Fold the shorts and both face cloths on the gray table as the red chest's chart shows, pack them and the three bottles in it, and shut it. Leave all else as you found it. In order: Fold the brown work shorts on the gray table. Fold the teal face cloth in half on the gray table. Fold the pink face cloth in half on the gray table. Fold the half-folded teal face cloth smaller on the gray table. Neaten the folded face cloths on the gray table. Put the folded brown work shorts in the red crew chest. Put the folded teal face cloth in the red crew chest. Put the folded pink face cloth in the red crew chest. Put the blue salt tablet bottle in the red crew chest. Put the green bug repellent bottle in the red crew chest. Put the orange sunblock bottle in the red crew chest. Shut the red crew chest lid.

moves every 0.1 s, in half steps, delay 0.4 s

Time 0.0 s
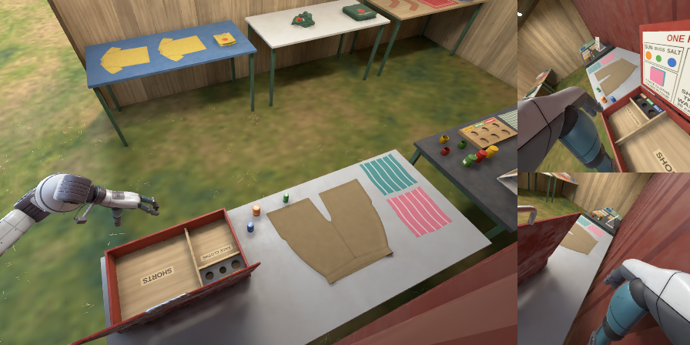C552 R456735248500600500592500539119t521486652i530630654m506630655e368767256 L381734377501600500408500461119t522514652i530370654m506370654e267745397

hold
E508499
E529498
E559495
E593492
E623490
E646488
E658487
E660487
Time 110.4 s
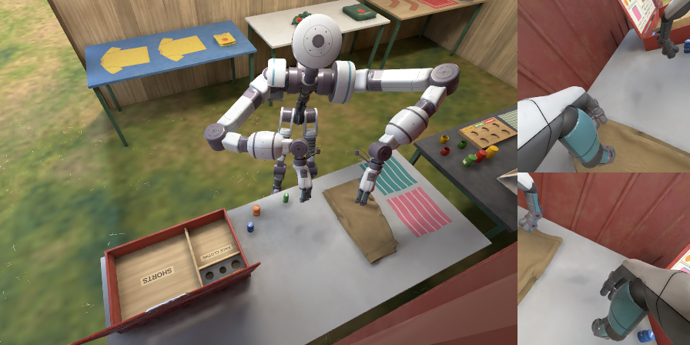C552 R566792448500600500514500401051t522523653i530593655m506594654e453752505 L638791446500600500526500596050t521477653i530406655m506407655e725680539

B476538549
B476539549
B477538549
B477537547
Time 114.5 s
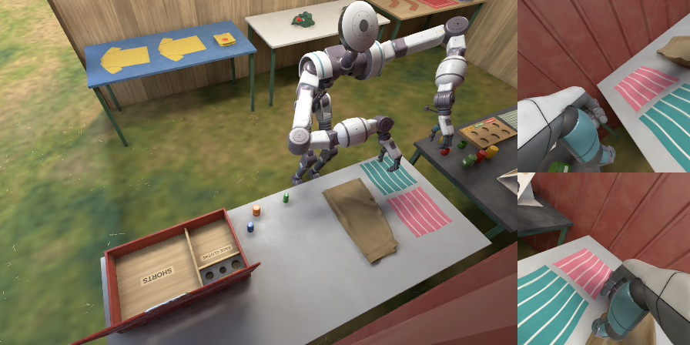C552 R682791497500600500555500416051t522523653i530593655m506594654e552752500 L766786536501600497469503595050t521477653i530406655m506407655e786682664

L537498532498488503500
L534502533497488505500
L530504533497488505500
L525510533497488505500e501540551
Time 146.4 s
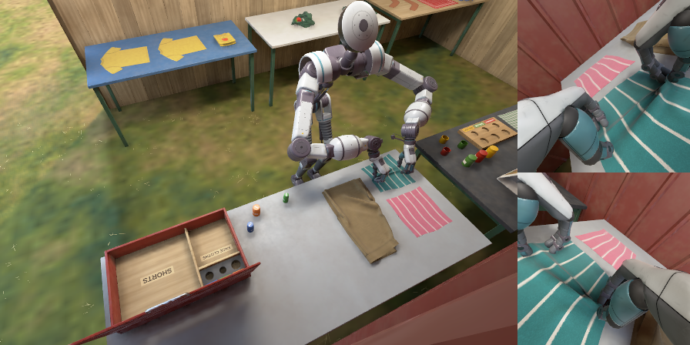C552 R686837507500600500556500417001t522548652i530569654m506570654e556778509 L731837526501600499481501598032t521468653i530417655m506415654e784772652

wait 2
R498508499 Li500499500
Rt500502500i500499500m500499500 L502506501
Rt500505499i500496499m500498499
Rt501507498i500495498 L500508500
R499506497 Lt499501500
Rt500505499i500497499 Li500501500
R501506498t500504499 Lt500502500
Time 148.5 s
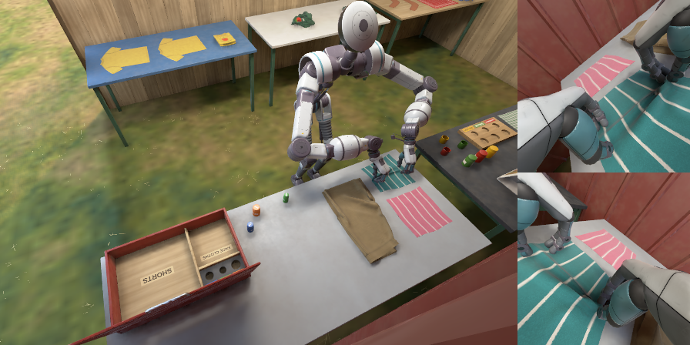C552 R686837507500600500556500417000t522548653i530568655m505568654e556778509 L731837526501600499481501598032t521468653i530416655m506415654e784772652

Lt500502500
L502508501
hold
R498508499 Li500500499
Lt500501500
hold
R500506500 Li500499501
hold
hold
L500508500t500501501
R498508499
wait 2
R500506500
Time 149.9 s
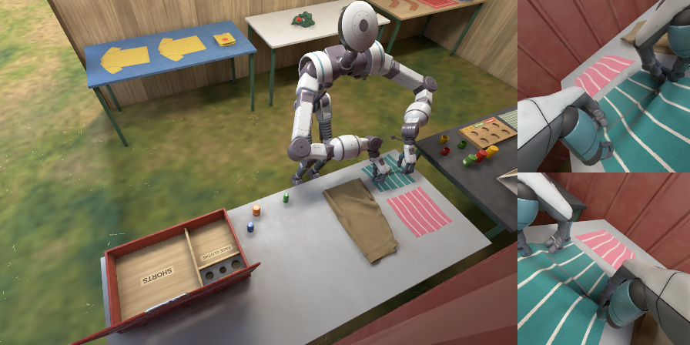C552 R686837507500600500556500417001t522547653i530568655m505568654e556778509 L731837526501600499481501598032t522468653i530417655m506415654e784772652

L500508500
R500508500
L500506500
hold
R498506499 L500508500
hold
hold
hold
hold
R500508500
L500506500t500502500
hold
R500506500 L500508500
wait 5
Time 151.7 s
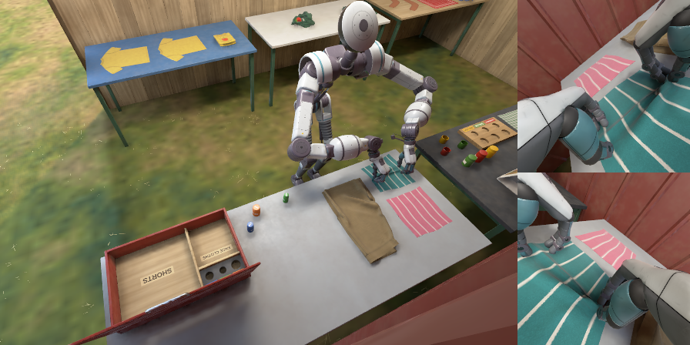C552 R686837507500600500556500417000t521548653i530568654m506568654e556778509 L731837526501600499481501598032t521468653i530416655m506415654e784772652

Rt500504500i500498499m501499500
R498508499t501509498i500494498m501497499 Lt500501501
Rt502515495i500490496m501495498
R498506499t502516494i500489496m500494497
Rt502516494 Li499499499
R501506498
Li500501500
L502508501t500502500i501501501
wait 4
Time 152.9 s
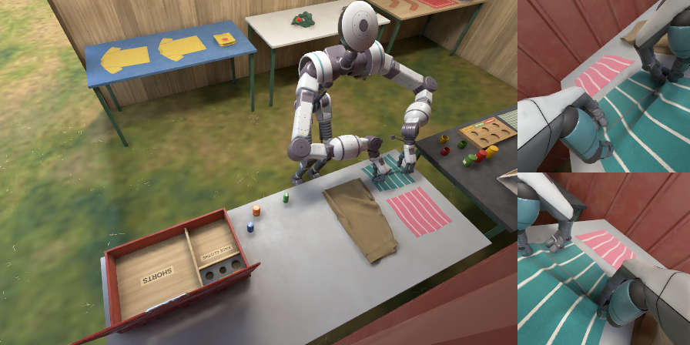C552 R686837508500600500556500417000t522549653i530568654m506567654e556778509 L731837526501600500481500598032t521468654i529416654m506415654e784772652

hold
Li500499499
hold
hold
hold
Li500500501
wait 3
Lt499502500
hold
R499508497
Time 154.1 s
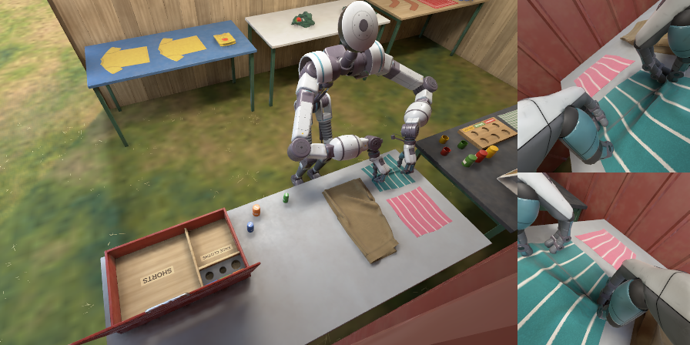C552 R686837507500600500556500417000t522549653i530568654m506567654e556778509 L731837526501600499481501598032t521468653i530416655m506415654e784772652

hold
R500506500
hold
Li499500499
R499506497
hold
hold
Li501500501
hold
L500508500t499501501
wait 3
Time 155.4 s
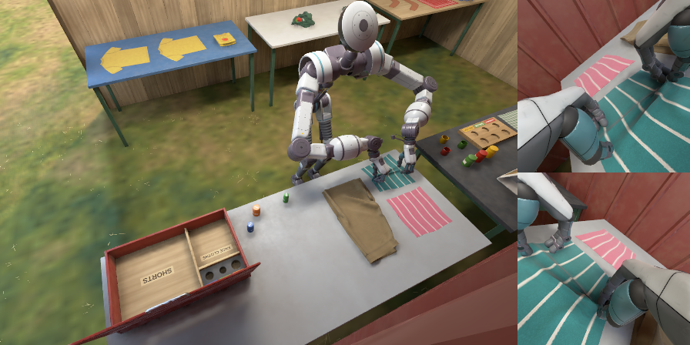C552 R686837507500600500556500417000t522549653i530568654m506567654e556778509 L731837526501600499481501598032t521468653i530416655m506415654e784772652

R501508498
L503508499t500502500
R499506497
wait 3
Lt500501500
hold
Li499499500
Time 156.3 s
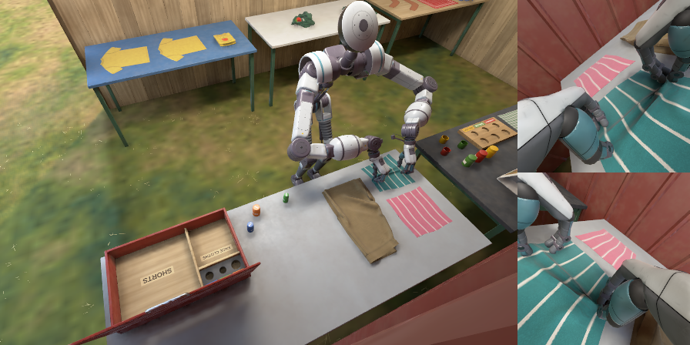C552 R686837507500600500556500417000t522549653i530568654m506567654e556778509 L731837526501600499481501598032t521469653i530417655m506415654e784772652

Li499499499
hold
hold
hold
Lt499500500i501500501
hold
hold
hold
hold
hold
L500508500
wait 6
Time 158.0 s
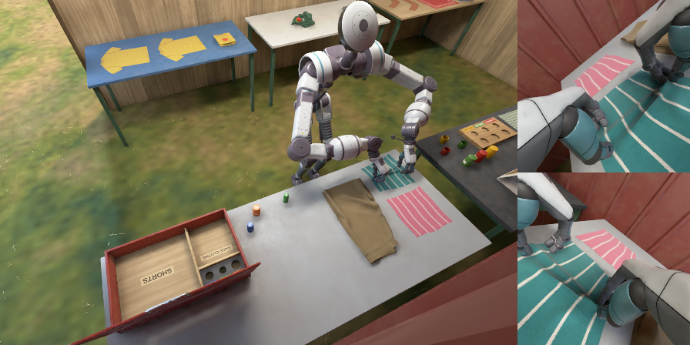C552 R686837507500600500556500417000t522549653i530568654m506567654e556778509 L731837526501600499481501598032t521468653i529417655m506415654e784772652

hold
L500506500i499501500
hold
L500508500
hold
Lt500500501
Li501500500
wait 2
Lt501500500i500499500
hold
L503506499
Lt501501500
L501508498
L500508500
hold
L500506500
Lt500501500
L500508500
hold
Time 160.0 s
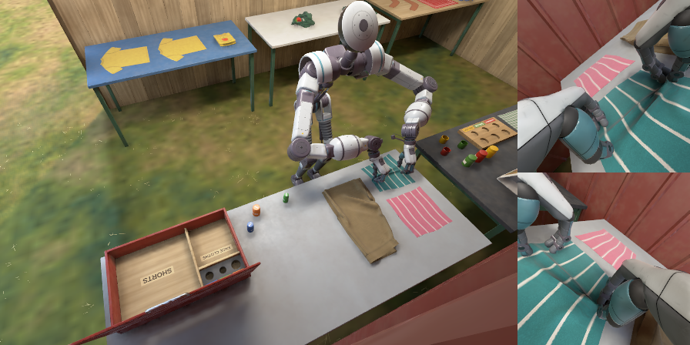C552 R686837507500600500556500417000t522549653i530568654m506567654e556778509 L731837526501600500481501598032t521468653i530416655m506415654e784772652

hold
hold
Lt500501500i500501500
hold
hold
L500506500
hold
hold
L500508500
hold
Li500499500
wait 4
L500506500
hold
hold
L501508498
hold
hold
hold
L500506500
hold
hold
L500508500
Lt501500501
hold
hold
hold
L500506500
Lt501501500
L501508498
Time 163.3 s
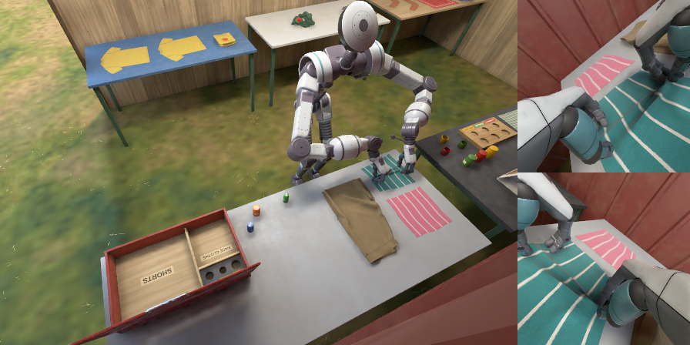C552 R686837507500600500556500417000t522549653i530568654m506567654e556778509 L731837526501600500481501598032t521468654i530416655m506415654e784772652

hold
hold
L500506500
hold
Lt501501500
L500508500
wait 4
L500506500
Li500501500
hold
L500508500
hold
hold
hold
L500506500
Li500499500
hold
hold
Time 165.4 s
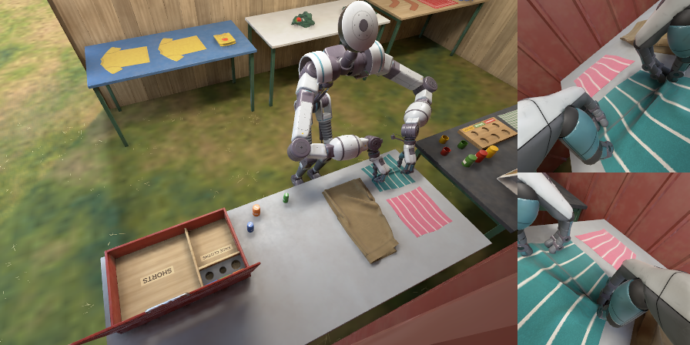C552 R686837507500600500556500417000t522549653i530568654m506567654e556778509 L731837526501600500481501598032t521468653i530417655m506415654e784772652

L501508498
hold
hold
L500506500
hold
hold
L500508500
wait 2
L500506500
hold
Li501500501
hold
L501508498
hold
L500508500i500499500
hold
L500506500
hold
Li499499500
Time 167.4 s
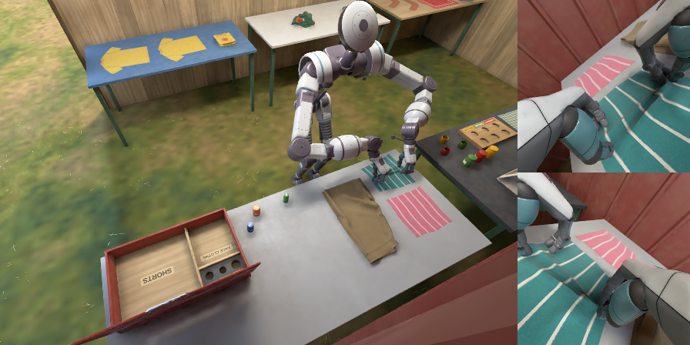C552 R686837507500600500556500417000t522549653i530568654m506567654e556778509 L731837526501600499481501598032t522468653i530417655m506415654e784772652

hold
L500508500
hold
L500506500
Li500499499
Lt500500501
hold
L501508498t499500500
L501508498i500501501
hold
L503506499t500501500
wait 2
L500506500
Li501500500
hold
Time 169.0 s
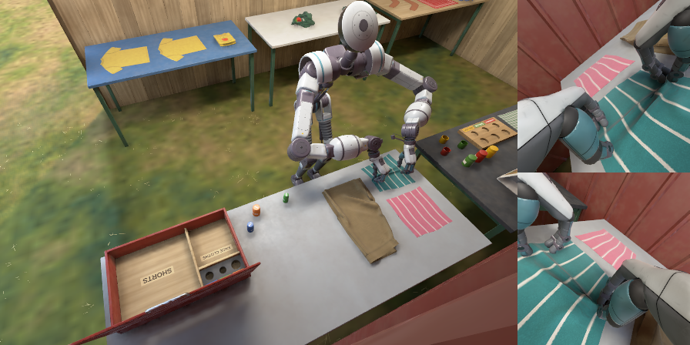C552 R686837507500600500556500417000t522549653i530568654m506567654e556778509 L731837526501600499481501598032t522468653i529416655m506415654e784772652

L500508500
hold
hold
L501506498
hold
hold
Li499499499
hold
hold
Li500500501
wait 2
L502508501
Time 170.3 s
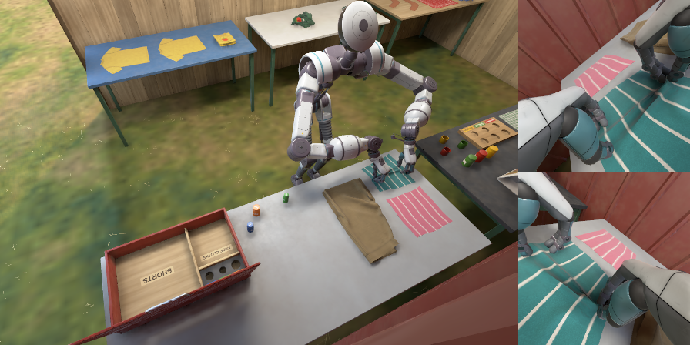C552 R686837507500600500556500417000t522549653i530568654m506567654e556778509 L731837526501600500481501598032t521468653i529416655m506415654e784772652

hold
L502506501
Lt499500500
hold
L501508498
hold
L500506500
Li501500499
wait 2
L503506499
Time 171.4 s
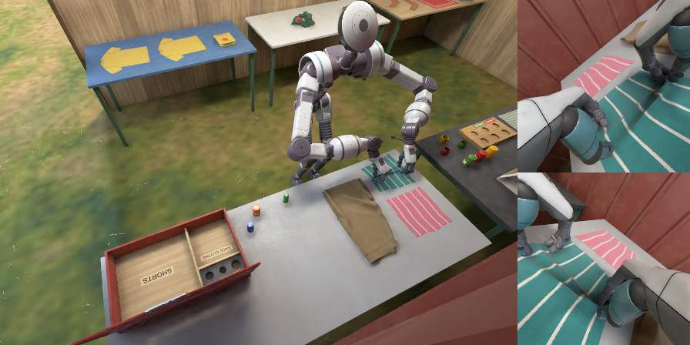C552 R686837507500600500556500417000t522549653i530568654m506567654e556778509 L731837526501600499481501598032t521468653i530416655m506415654e784772652

Li499500501
hold
Lt500501500
hold
Li500499500
L501508498
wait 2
L502506501t500500501
hold
Li500498501
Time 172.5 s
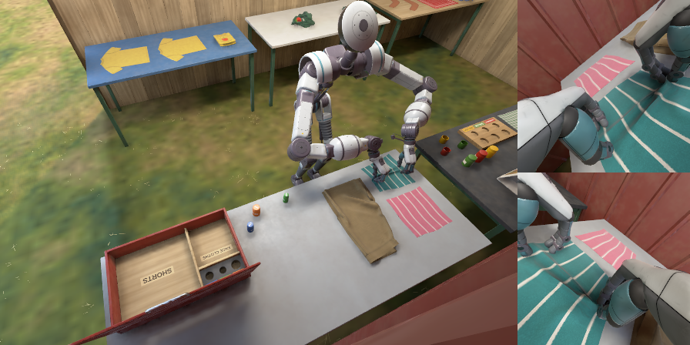C552 R686837507500600500556500417000t522549653i530568654m506567654e556778509 L731837526501600499481501598031t521467653i530417654m506415654e784772652

hold
hold
Lt500502500
L501506498i501499500
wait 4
L501508498i499499500
hold
L500506500
Lt500501500
hold
hold
L503506499
hold
hold
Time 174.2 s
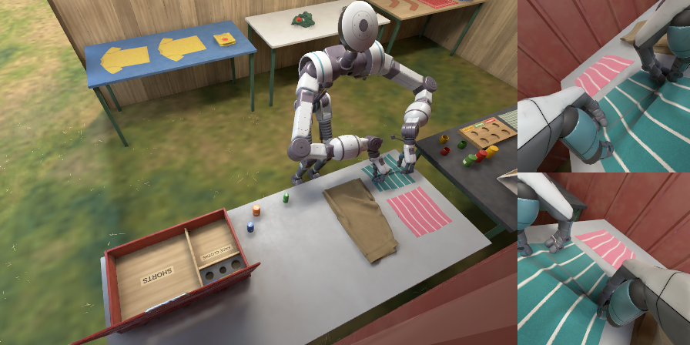C552 R686837507500600500556500417000t522549653i530568654m506567654e556778509 L731837526501600499481501598032t521468653i530416655m506415654e784772652

hold
hold
Li500500499
L500508500
hold
L501506498i500500501
L503506499t500501500
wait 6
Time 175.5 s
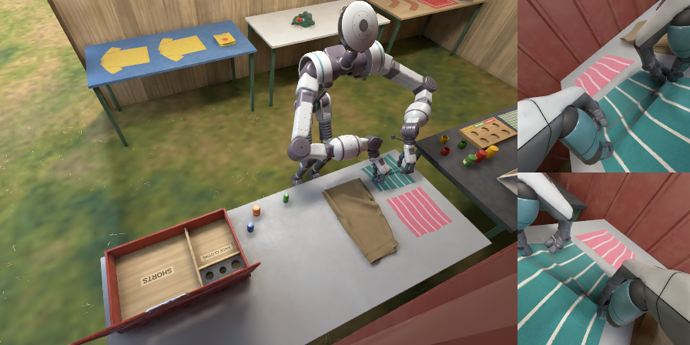C552 R686837507500600500556500417000t522549653i530568654m506567654e556778509 L731837526501600499481501598032t521468653i530416655m506415654e784772652

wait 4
Li501500500
L501508498
hold
L500506500
hold
hold
Li499499500
Lt499500501
hold
hold
L503508499
hold
hold
L503506499t500501500
hold
hold
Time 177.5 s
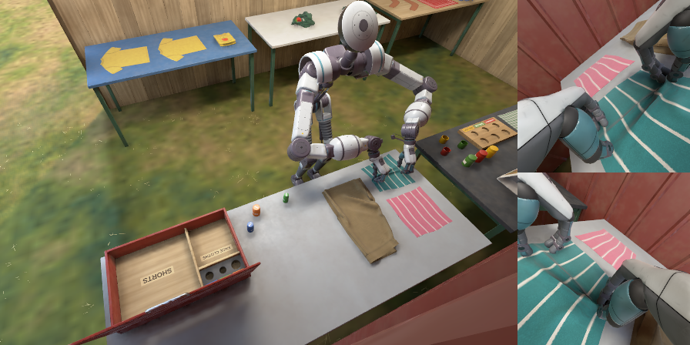C552 R686837507500600500556500417000t522549653i530568654m506567654e556778509 L731837526501600500481500598032t522468654i530416655m506415654e784772652

hold
Lt499501499i500501500
hold
L501506498
hold
L500506500
Lt500499500
hold
L502508501t501499501
Li501499501
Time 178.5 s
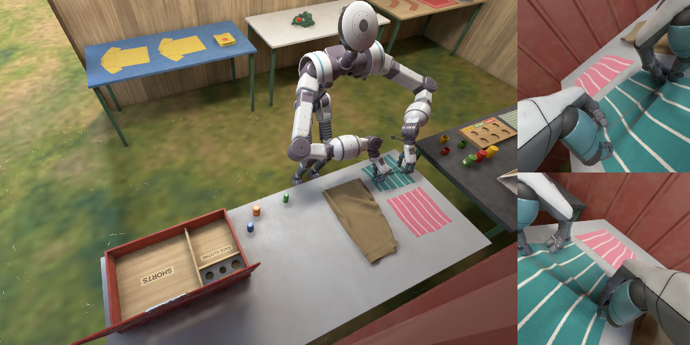C552 R686837507500600500556500417000t522549653i530568654m506567654e556778509 L731837526501600499481501598032t521469653i530417654m506415654e784773652

hold
L501506498
Lt500501500
Li500499500
L500508500
hold
L500506500
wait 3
Li500498499
L500508500
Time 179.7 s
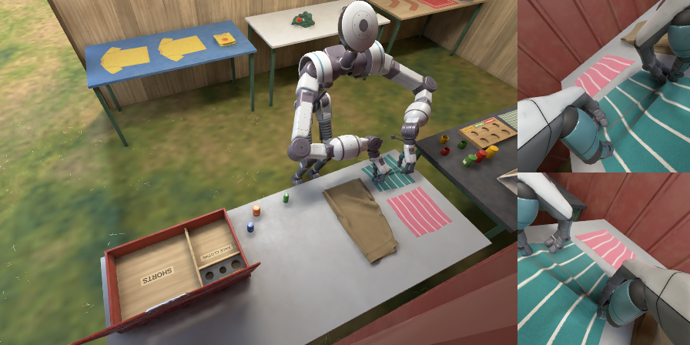C552 R686837507500600500556500417000t522549653i530568654m506567654e556778509 L731837526501600499481501598031t522468653i530417655m506415654e784773652

hold
L501506498t500502500i500500501
Li500501501
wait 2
L500508500
hold
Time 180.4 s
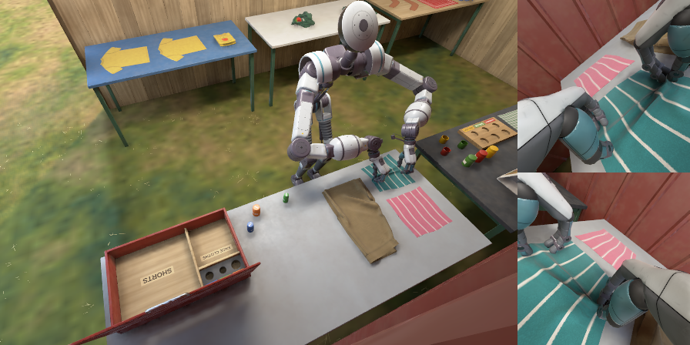C552 R686837507500600500556500417000t522549653i530568654m506567654e556778509 L731837526501600499481501598032t521468653i530416655m506415654e784773652

L500506500i499500500
hold
hold
hold
L502508501t500500501
hold
hold
L501506498i501500500
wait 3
Lt500501500
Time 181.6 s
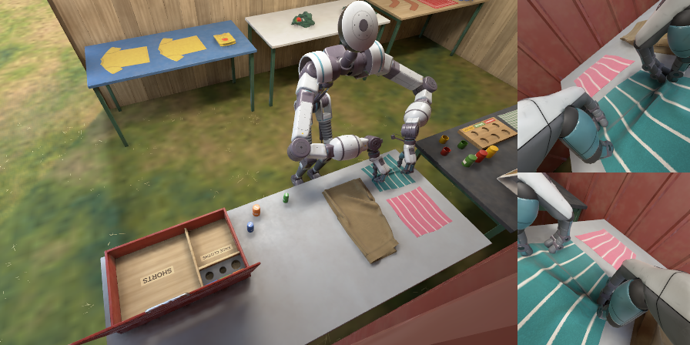C552 R686837507500600500556500417000t522549653i530568654m506567654e556778509 L731837526501600500481500598031t521467654i529416655m506415654e784773652

Li500499500
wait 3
Lt501502499
hold
hold
L500506500
Li499499501
L500508500t500500501
hold
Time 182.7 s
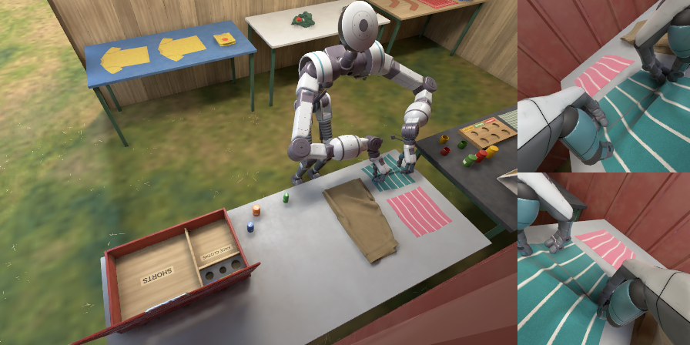C552 R686837507500600500556500417000t522549653i530568654m506567654e556778509 L731837526501600499481501598032t522469653i530416654m506416654e784773652

L502508501t500499501
hold
L503506499t499499500
hold
hold
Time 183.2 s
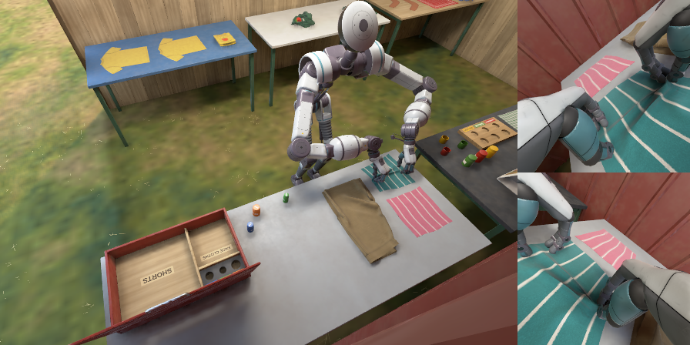C552 R686837507500600500556500417000t522549653i530568654m506567654e556778509 L731837526501600499481501598033t522469653i529416655m506416654e784773652

Li501499500
hold
hold
L501508498
hold
L500506500i500499500
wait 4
L501508498
hold
hold
L502506501
hold
L501506498
L501506498t500501500
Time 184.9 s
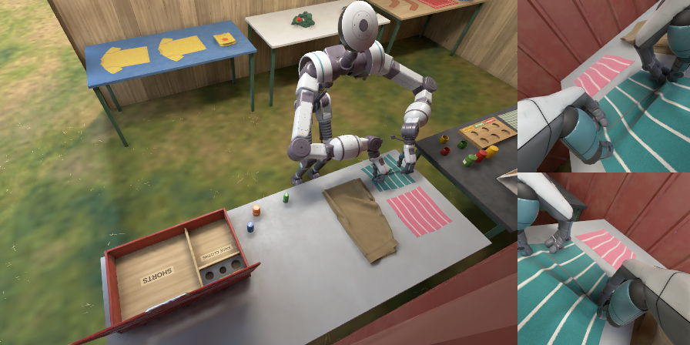C552 R686837507500600500556500417000t522549653i530568654m506567654e556778509 L731837526501600499481501598031t521467653i530416655m506416654e784773652

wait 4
L500508500
Li499500500
hold
L501506498
Lt501501500
hold
L502508501i501499500
L502506501
hold
hold
L500508500
Lt500500501
hold
L501506498
hold
hold
hold
Lt500501500
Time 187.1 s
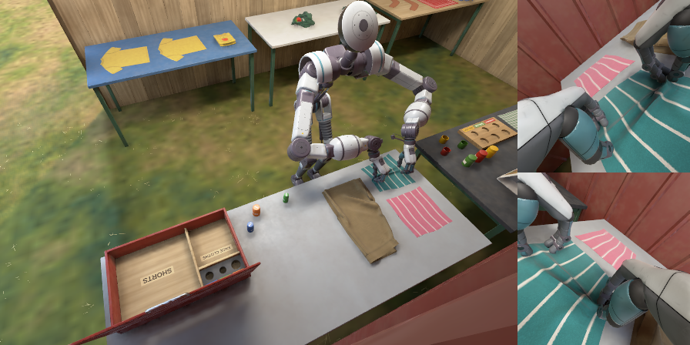C552 R686837507500600500556500417000t522549653i530568654m506567654e556778509 L731837526501600499481501598031t521467653i530416654m506416654e784773652

Li500501500
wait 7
Li499500501
hold
hold
Li500499500
hold
Li500498500
hold
hold
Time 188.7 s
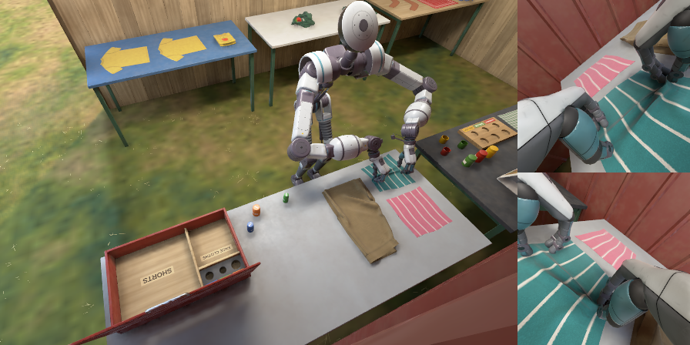C552 R686837507500600500556500417000t522549653i530568654m506567654e556778509 L731837526501600499481501598032t521468653i529417655m506416654e784773652

Li501499500
hold
Lt500501499
Li500499500
L500506500
hold
Lt500499500
Lt500499501
L500508500
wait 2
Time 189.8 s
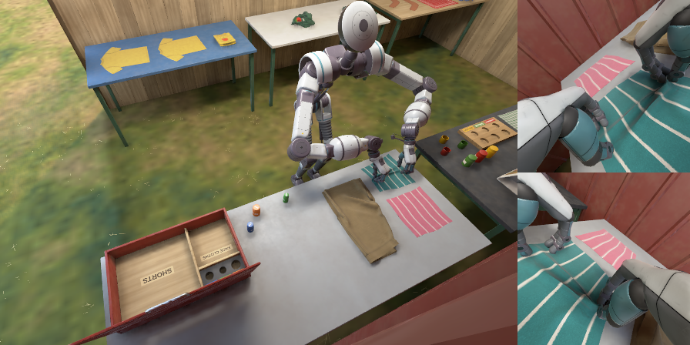C552 R686837507500600500556500417000t522549653i530568654m506567654e556778509 L731837526501600499481501598032t521468653i530416654m506416654e784773652

L503506499
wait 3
L501508498
hold
L500506500
hold
Lt500501500
hold
hold
L501508498
hold
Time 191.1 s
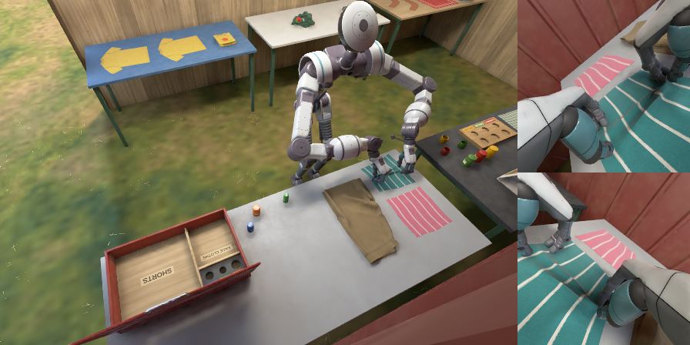C552 R686837507500600500556500417000t522549653i530568654m506567654e556778509 L731837526501600499481501598032t521468653i530416654m506416654e784773652

Li500500501
L502506501
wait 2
L500508500
Li499499500
hold
Li500499499
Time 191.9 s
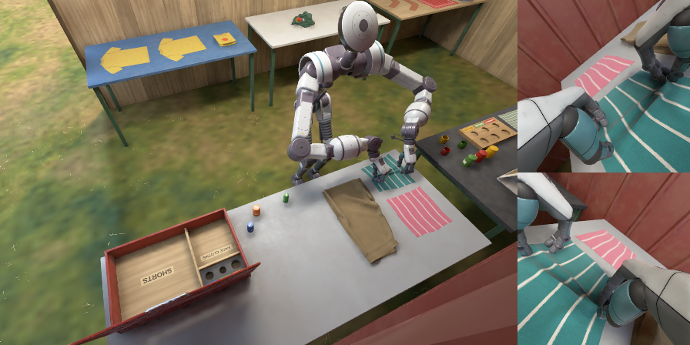C552 R686837507500600500556500417000t522549653i530568654m506567654e556778509 L731837526501600499481501598032t521468653i530416655m506416654e784773652

hold
hold
hold
hold
hold
hold
Li500501500
Li500501501
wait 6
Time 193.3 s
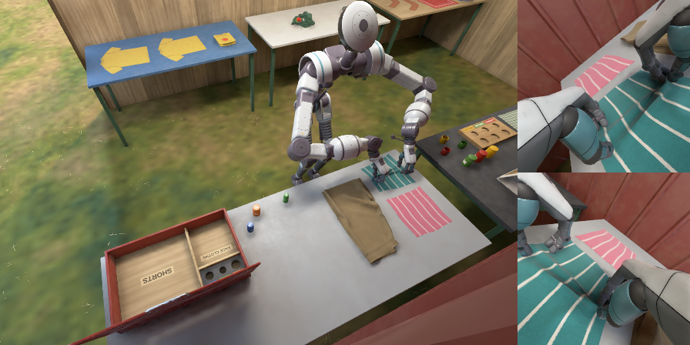C552 R686837507500600500556500417000t522549653i530568654m506567654e556778509 L731837526501600499481501598032t521468653i530417655m506416654e784773652

hold
Lt500499500
Li501499499
hold
hold
L501506498
L501502498
Li499500501
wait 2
Lt500501500
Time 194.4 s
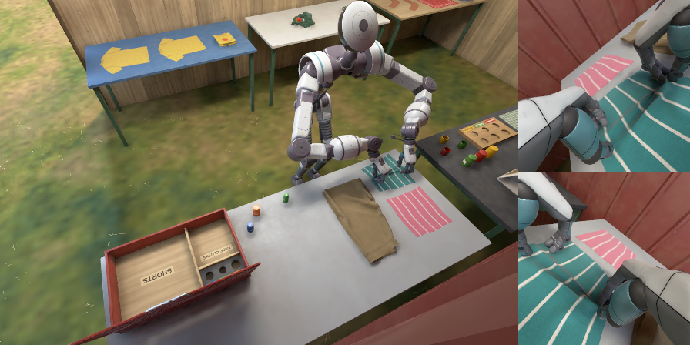C552 R686837507500600500556500417000t522549653i530568654m506567654e556778509 L731837526501600500481500598031t521467653i531416654m506416654e784773652

L500502500
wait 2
Lt500502500i500497500m500498501
Lt500505500i500494499m500495500
Li500493499
Li500494500m500497500
Lt500502500i500499500
Lt500502500
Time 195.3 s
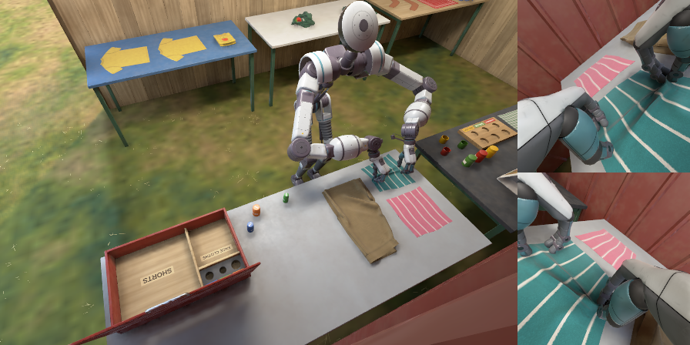C552 R686837507500600500556500417000t522549653i530568654m506567654e556778509 L731837526501600499481501598034t521469653i530415655m506415654e784773652

R500508500 Li500502500
hold
hold
hold
hold
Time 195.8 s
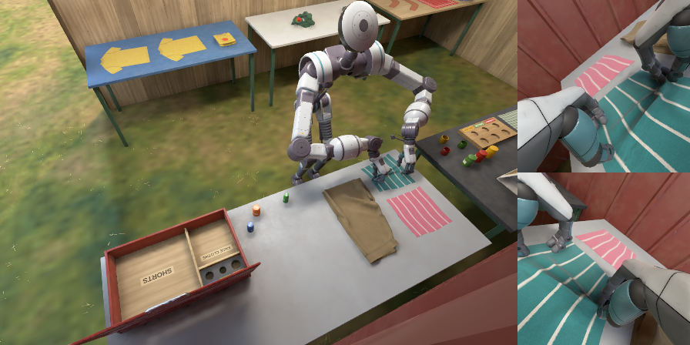C552 R686837507500600500556500417000t522549653i530568654m506567654e556778509 L731837526501600499481501598042t521474653i530411654m505411654e784773652

hold
L501502498
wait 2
Lt501501500i500499500
L501504498t500497500i500503500m500504500
Lt500495500i500504500m500505500
L501506498
Lt500496500i500504500m500505500
Lt500496500i500504500m500505500
Lt500496500i500504500m500505500
Lt500495500i500504500m500505500
L503508499t500495500i500504500m500505500
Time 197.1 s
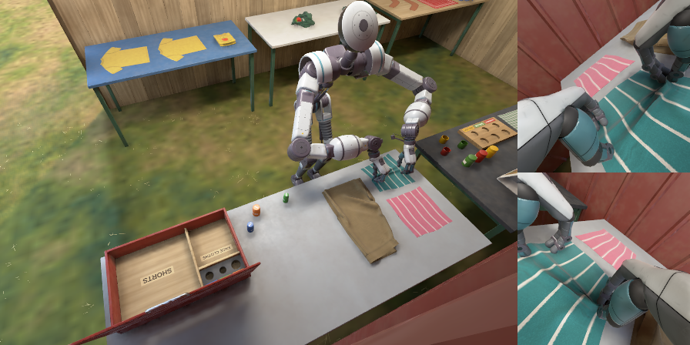C552 R686837507500600500556500417000t522549653i530568654m506567654e556778509 L731837526501600500481501598035t521471653i530414654m506416654e784773652

Lt500494500i500504500m500505500
L503506499t501494500i500504500m500505500
Lt500493499i500504500m500505500
Lt500493499i500504500m500505500
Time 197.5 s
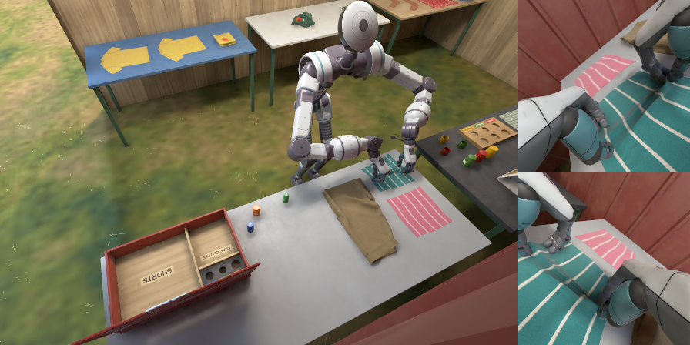C552 R686837507500600500556500417000t522549653i530568654m506567654e556778509 L731837526501600500481500598027t521468653i530419654m506422654e784773652

Lt500494500i500504500m500505500
Li500504500m500505500
Lt500496500i500504500m500505500
L501508498t500494500i500505500m500505500
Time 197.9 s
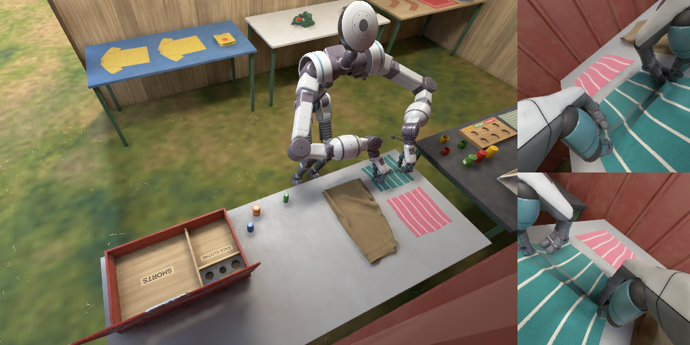C552 R686837507500600500556500417000t522549653i530568654m506567654e556778509 L731837526501600500481500598017t521463653i530424654m506428654e784773652

L501508498t500493500i500505500m500505500
Lt501493500i500505500m500505500
Lt501492499i500505500
L503506499t501491499i500505500
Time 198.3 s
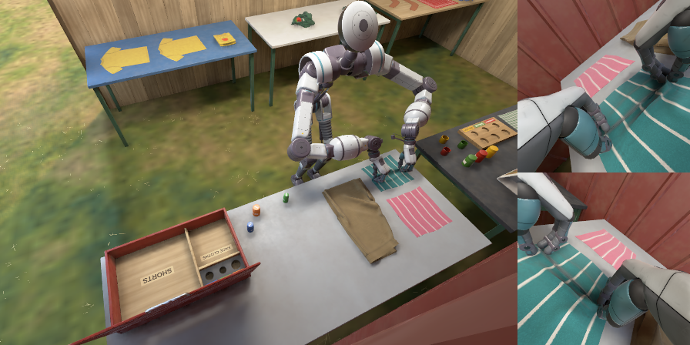C552 R686837508500600500556500417000t522549652i530568654m506567654e556778509 L731837526501600500481500598007t521459654i529429654m506434655e784773652

Lt501491499i500506499
Lt501495498i500503499
L501508498t502481494i500512496m501506497
Lt503469488i499520492m501510495
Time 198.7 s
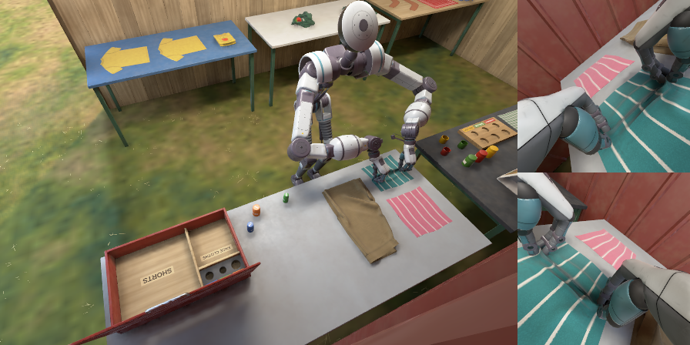C552 R686837508500600500556500417000t522549652i530568654m506567654e556778509 L731837526501600500481500598000t521455654i530434655m505439655e784773652

Lt504461483i498525488m501512493
hold
hold
Lm503508495
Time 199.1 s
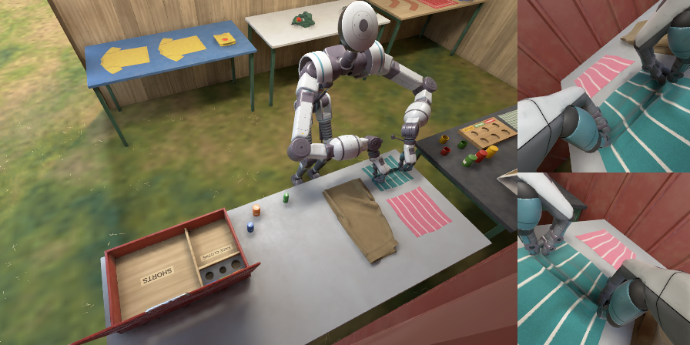C552 R686837508500600500556500417000t522549653i530568654m506567654e556778509 L731837526501600499481501598000t521453654i530436655m506439655e784773652

R499506497 L502504501
R499500497 L502500501
R499494497 L501494498
R500486500 L501484498m501510494
